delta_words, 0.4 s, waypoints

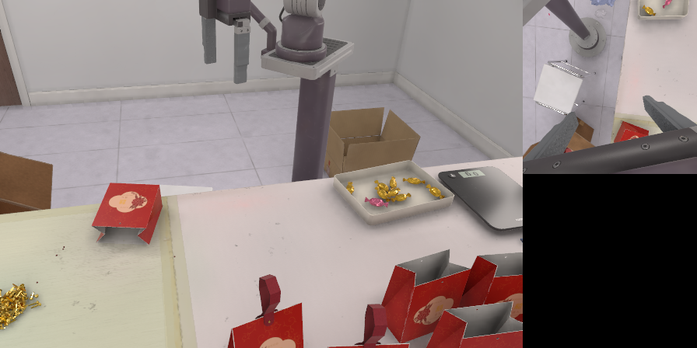R -63 302 847, -1 100 1, 55 2 -83, 110. Camera 581, 2 55 84, 100 -3 0

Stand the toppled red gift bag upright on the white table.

R left 49 down 34 near 48 cw 33 tipleft 1
